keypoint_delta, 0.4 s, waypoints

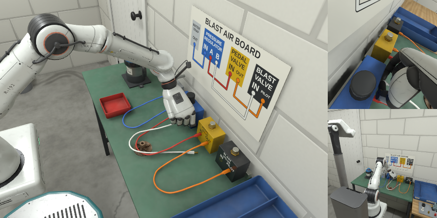R 107 758 757, 13 97 22, 44 15 -88, 0, tips 24 54 155, 26 79 157, 9 64 90, -14 61 80, -31 59 72. Base. Camera 796, 1 67 74, 100 -1 0

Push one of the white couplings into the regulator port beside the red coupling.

R514502494487492527491498520t506531480i507470480m500500501r500500500l501500500
